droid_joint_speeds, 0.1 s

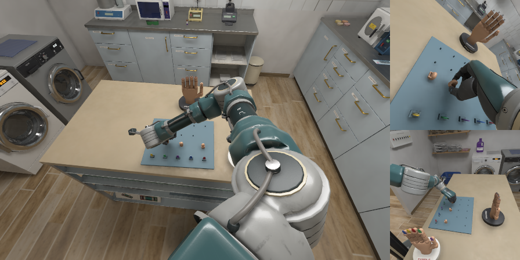R joints 63 49 -100 97 33 -85 127, 508 -279 45, 0 -3 -100, 47 -88 3, 4, tips 15 34 124, 16 63 125, 7 44 65, -10 41 58, -21 40 53. Torso joints 884. Base. Camera 105 -59 717, 41 -44 -80, -73 -68 0

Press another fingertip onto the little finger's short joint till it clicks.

[0.25, 0.34, 0.14, -0.08, 0.17, 0.22, -0.58, 1.00, 0.000, 0.000, 0.000, 0.000, 0.000, 0.000, 0.000, 0.005, -0.015, 0.001, 0.008, -0.010, 0.000, 0.000, 0.000, -0.001, 0.000, 0.000, 0.00]
